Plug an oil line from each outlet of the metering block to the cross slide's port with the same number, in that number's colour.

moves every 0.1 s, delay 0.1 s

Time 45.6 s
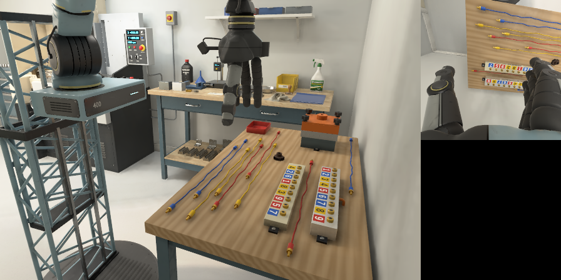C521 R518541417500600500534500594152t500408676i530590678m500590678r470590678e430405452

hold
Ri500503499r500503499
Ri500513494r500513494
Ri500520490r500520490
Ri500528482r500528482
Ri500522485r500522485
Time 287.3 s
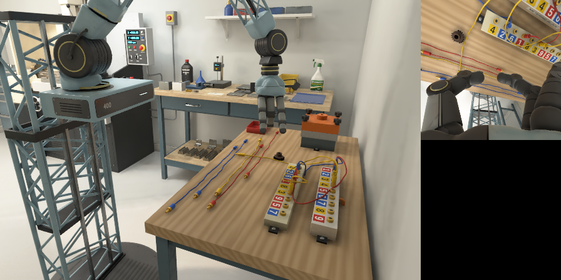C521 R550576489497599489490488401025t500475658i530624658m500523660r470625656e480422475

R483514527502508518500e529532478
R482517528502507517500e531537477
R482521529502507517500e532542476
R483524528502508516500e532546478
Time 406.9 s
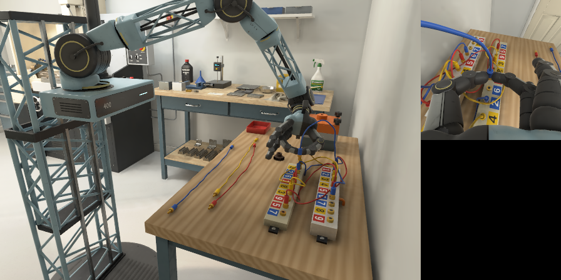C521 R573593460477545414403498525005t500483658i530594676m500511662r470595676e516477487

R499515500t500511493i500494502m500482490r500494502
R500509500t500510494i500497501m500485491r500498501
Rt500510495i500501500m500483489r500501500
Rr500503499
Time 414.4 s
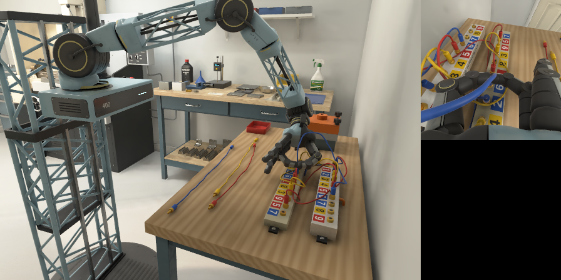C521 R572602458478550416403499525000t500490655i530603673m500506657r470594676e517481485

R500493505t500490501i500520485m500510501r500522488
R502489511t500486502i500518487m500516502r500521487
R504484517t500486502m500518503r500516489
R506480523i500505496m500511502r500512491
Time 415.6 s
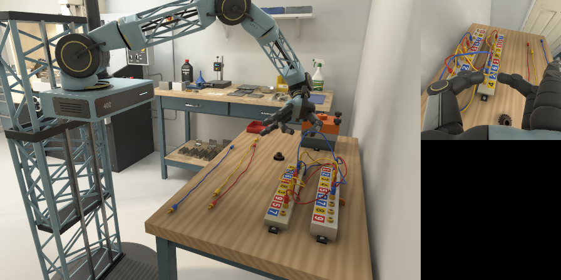C521 R579582487477550416403497525024t500475658i530619662m500523660r470624657e515476500

R502496508i500506494
hold
hold
R500500500
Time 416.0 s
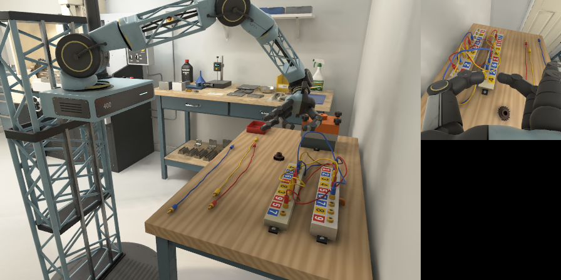C521 R580579491477550416403497525024t500475658i530619662m500523660r470624657e515476502

R499499500
R498493499
R496486497
R489484493502497500500
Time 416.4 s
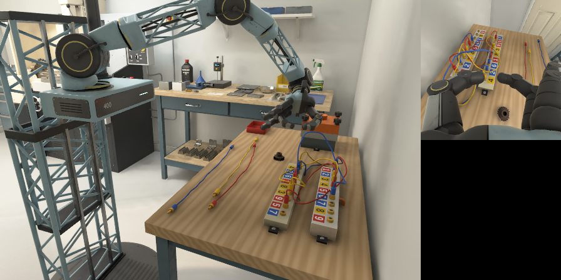C521 R580577491478550416403497524024t500475658i530619662m500523660r470624657e515475502

R482487488504494500500
R475491483506490499500
R472496482507487499500
R471500482508486500500
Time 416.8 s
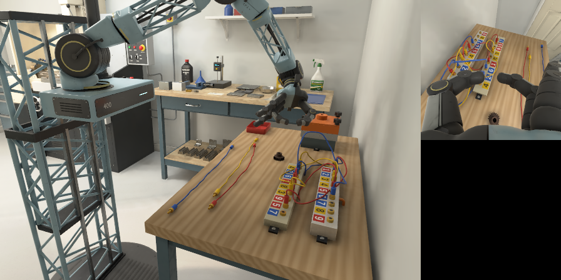C521 R571573485488555417401497512024t500475658i530619662m500523660r470624657e509460496

R472502482509485501500
R474504483510485502500
R475504484510485502500
R476504485510485503500
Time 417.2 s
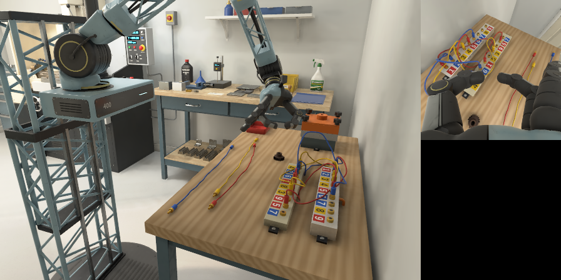C521 R560574478506565424401496489024t500475658i530619662m500523660r470625657e499443485

R477503486509485503500
R479503485509485503500
R480504486509484504500
R480504486509484505500
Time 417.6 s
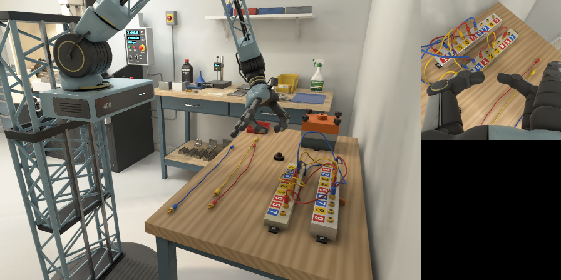C521 R550577471521576438408495462024t500475658i530619662m500523660r470625657e486428472

R481504487508485505500
R481504487508485506500
R482503487508484506500
R482503487507484506500
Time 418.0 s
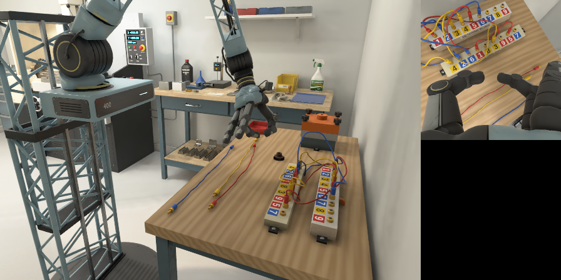C521 R542578466528584453420493440024t500475658i530619662m500523660r470625657e475421463

R483503488507485507500
R484504488507485507500
R483504487506484507500
R483503487505484507500
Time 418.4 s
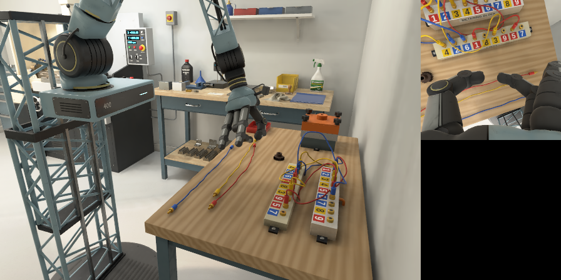C521 R535580461529590468438492422024t500475658i530619662m500523660r470625657e467416455

R483503489505485508500
R484504489505485509500
R484504488504484509500
R484504488503484509500
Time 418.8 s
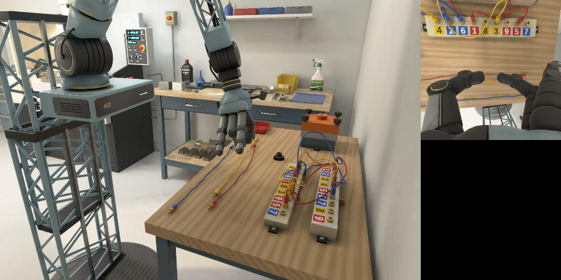C521 R528582457524595479456491411024t500475658i530619662m500523660r470625657e461415450

R484504489503484509500
R485504489502484509500
R484504488502484509500
R484504489501484510500
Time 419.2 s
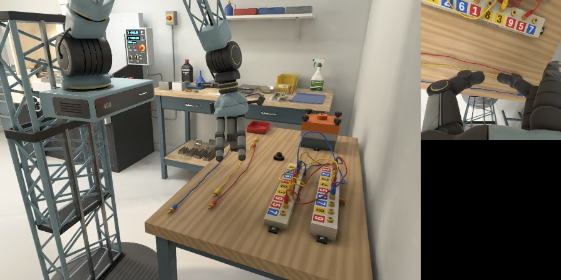C521 R521583452516598486480490403024t500475658i530619662m500523660r470625657e456416441

R484504489501484510500
R485504489500484509500
R484505489499484509500
R484505489498485509500
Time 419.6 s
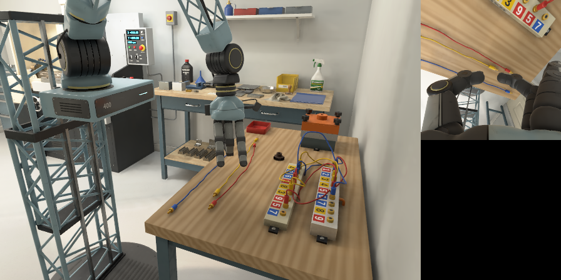C521 R514585447505599489505489401024t500475658i530619662m500523660r470625657e453419429

R484504490498485509500
R483504489498484509500
R482504488497484509500
R482505489496485509500
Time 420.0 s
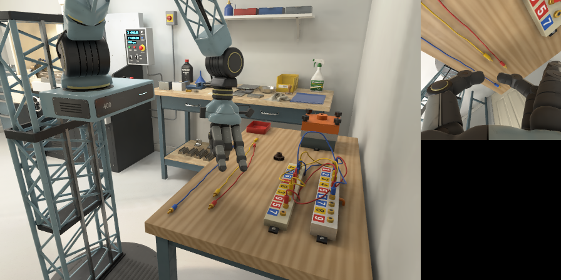C521 R506587442494599485533488406024t500475658i530619662m500523660r470625657e452423423

R482505489495485509500
R482505488495484508500
R481505487494484507500
R479505487494485507500
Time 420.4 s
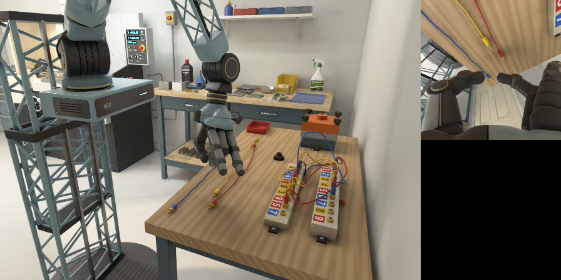C521 R499589437487596477553487416024t500475658i530619662m500523660r470625657e453425422

R479505488493485507500
R478506487493484507500
R476507486493484506500
R474508484492485505500
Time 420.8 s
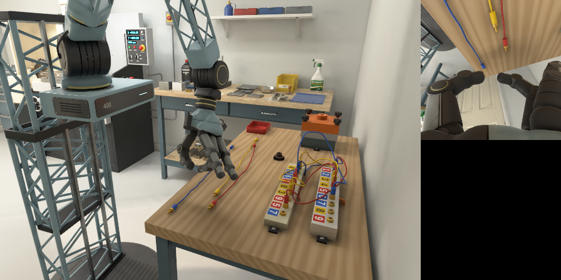C521 R488592430485592463575486435024t500475658i530619662m500523660r470625657e457425424

R472509483492485505500
R473511484493486504500
R476512486493489503500
R482513489495492502500e510517489
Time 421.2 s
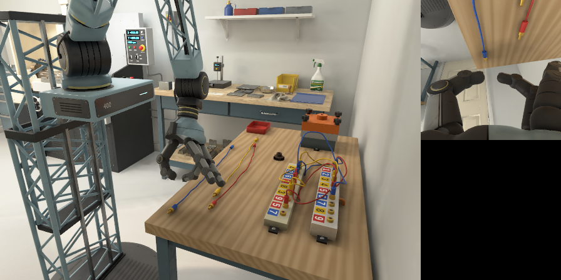C521 R476597422489586450587484453024t500475658i530619662m500523660r470625657e461429423

R489513494497496501500
R494509497
R498503499
hold
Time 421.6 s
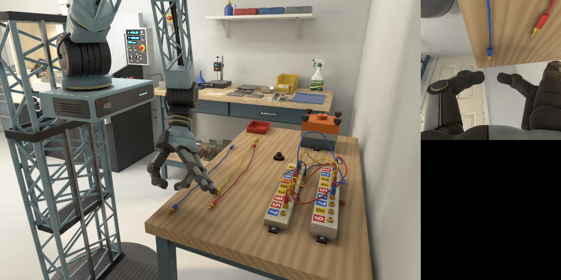C521 R473601421490585448589484457024t500475658i530619662m500523660r470625657e463434420

hold
hold
R501506500
R502512499
R503516498
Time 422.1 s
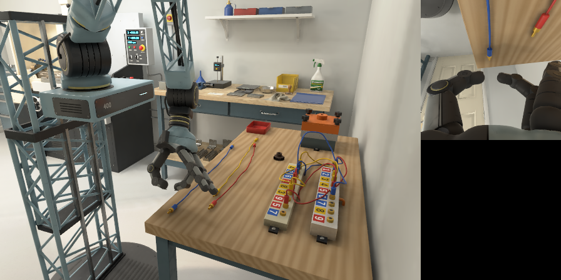C521 R473601421490585448589484457024t500475658i530619662m500523660r470625657e464435420

R503518499500500501500
R502518499
R502518499e510521489
R501516499
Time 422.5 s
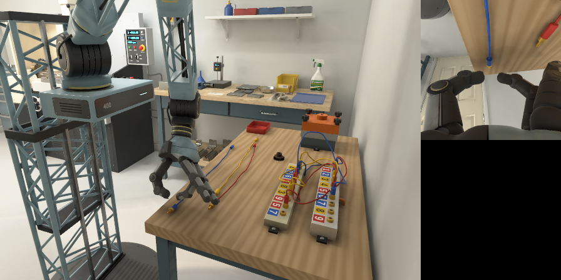C521 R475610420489584448589485457024t500475658i530619662m500523660r470625657e471445415

R501514500
R500512501
R500509500
R500506499
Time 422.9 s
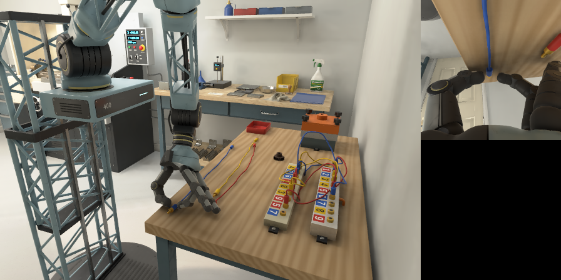C521 R475616420489585448589485457024t500475658i530619662m500523660r470625657e473450413

R501506499
Rt500499502
Rt500498503
Rt500497504
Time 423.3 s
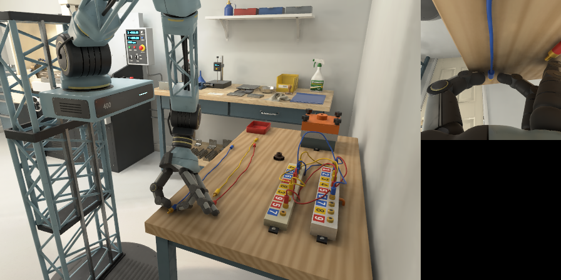C521 R474617420488585448589486457023t500477655i530619662m500523660r470625657e474451413

hold
Rt500498504m500498500
Rt500502503m500495500
Rt500502502m500495500
Rt500502502m500495500
Rt500502502m500495500
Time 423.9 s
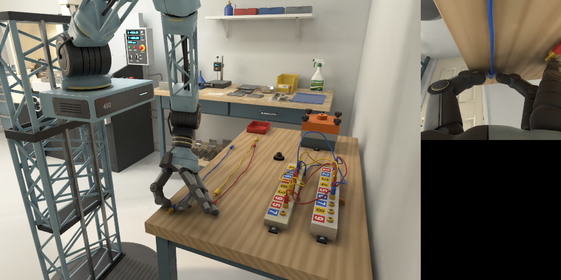C521 R474617420488585448589486457017t500479656i530619662m500518660r470625657e474451413

Rm500495500
Rm500495500
Rt500502502m500501500
Rt500502502
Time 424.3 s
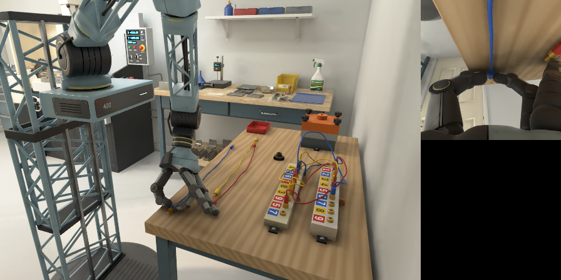C521 R474617420488585448589486457010t500480656i530619662m500514660r470625657e474451413

Rt500502502
Rt500502503
Rt500502503
Rt500502503
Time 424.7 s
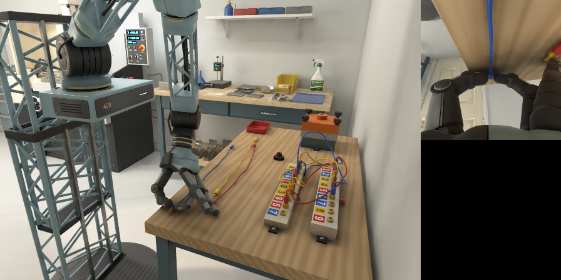C521 R474617420489585448589486457009t500483656i530619662m500516660r470625657e474451413

Rt500502502
Rt500499502
Rt500502499i500504496m500489494r500497502
Rt500508495i500501499m500479487r500494505
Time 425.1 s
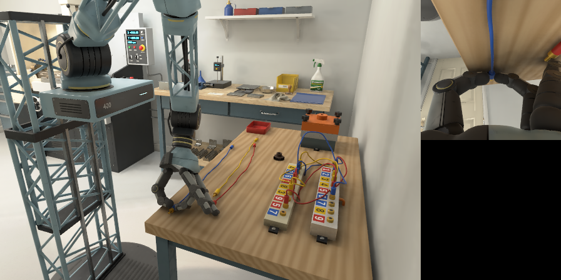C521 R474617420489585448589485457008t500485656i530619662m500517660r470625657e474451413

Rt500514492i500497503m500473482r500493506
Ri500495504m500474483r500492506
Ri500494504r500492506
Ri500493505r500492506
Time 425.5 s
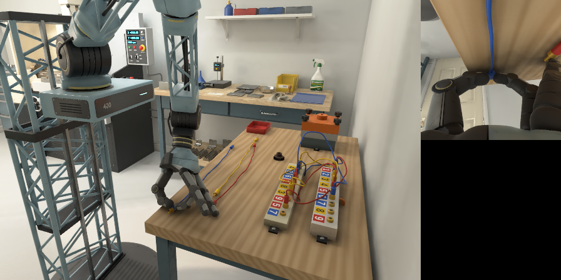C521 R475617420489585448589485457006t500485655i530616665m500514660r470616664e474451413

Rt500515492m500474482r500492505
R501503499500500500500i500492505r500492505
Ri500492505r500492505
R500500499i500492505r500492505
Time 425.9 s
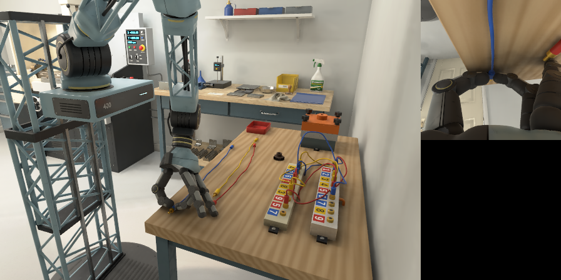C521 R475617420490585448589484457006t500485656i530613667m500514660r470607670e474451412

R500497499i500492505r500492504
R500493499i500492505
R499489500i500492505
R499486500t500514491i500493504m500476484r500496502e491485504
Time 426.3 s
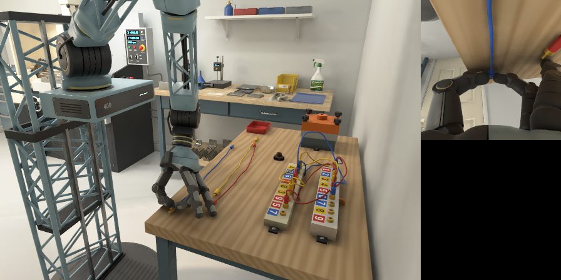C521 R475615420490585448589484457006t500485656i530607670m500514660r470598675e473449413

R500484500t500511494i500493504m500480488r500494503e489483505
R500483500t500507496i500493503m500486492r500493503e489481507
R500484500t500506496i500496502m500488493r500496501
R500490500t500506496r500499500
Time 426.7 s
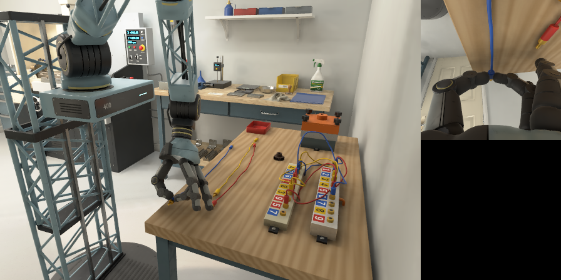C521 R475608420490585448589485457006t500485657i530597676m500514660r470592678e468440417

Ri500498500r500502499
R500500500
hold
R500499500
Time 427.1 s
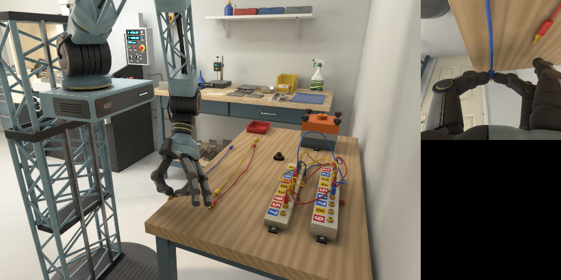C521 R475606420489585448589485457006t500485657i530594676m500514660r470592677e467439417

R502492500501501500500r500502499
R504484499503501499500
R508477499505501498500
R512473499507502497500
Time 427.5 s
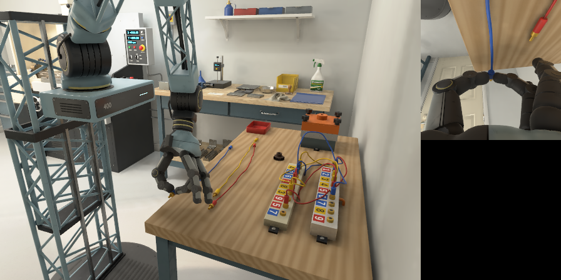C521 R476602420489586449588485456006t500485657i530594676m500514660r470594677e464435419

R518469498509503496500t500507496m500487493e461465513
R524466498511504495500t500509494m500484491e457466512
R529466497513505494500t500511493m500482489e456471510
R534467496515506493500t500512492m500479487
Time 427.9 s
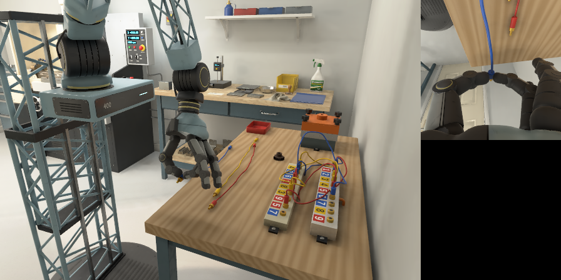C521 R485587419493593463585486450006t500485657i530594676m500514660r470594676e443417426

R536469496516506492500t500514491m500477485
R536473496516506491500t500516490m500474483
R536479496516506490500
R536483496515506490500t500517489m500473482
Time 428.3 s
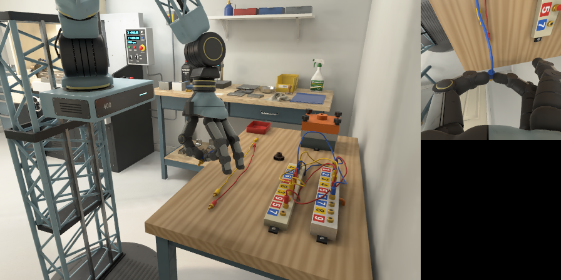C521 R500575418502599485579489440006t500485657i530594676m500514660r470594676e428414421

R535486496515506489500m500472482
R535488497515506489500
R535491496514506489500
R536493496514507488500
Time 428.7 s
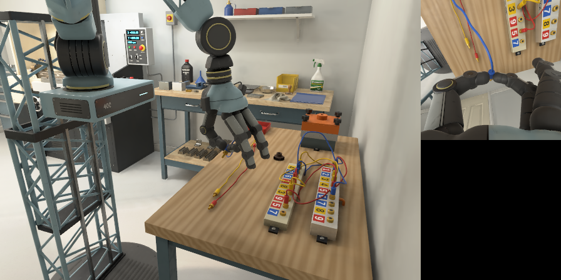C521 R516568417516599505572491431005t500486657i530594676m500514661r470594676e419423407

R536496497514507488500
R535498497513507487500e488534465
R536500497513507487500e491535467
R537501498512507487500
